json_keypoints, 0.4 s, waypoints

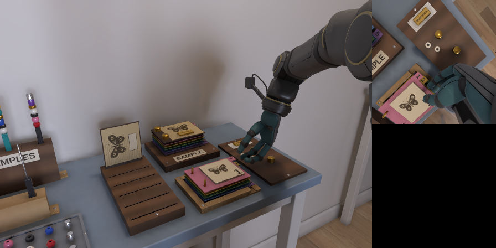R 460 -157 68, 10 84 -53, -7 -52 -85, 14, tips 12 26 105, 18 52 106, 3 52 105. Base. Camera 48 268 399, 77 -50 -40, -55 -84 -2
{"arm": {"points": [448.3, -258.6, 131.3, 461.3, -148.6, 82.2, 459.1, -166.3, 53.5], "thumb": [12.5, 25.7, 104.9], "index": [18.1, 52.4, 105.6], "middle": [3.2, 52.1, 105.0]}, "base": [0.0, 0.0, 0.000]}

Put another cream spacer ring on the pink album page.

{"arm": {"points": [466.4, -272.7, 139.2, 463.2, -166.6, 80.8, 467.7, -186.8, 53.8], "thumb": [12.6, 25.7, 104.9], "middle": [3.2, 52.3, 105.1]}}
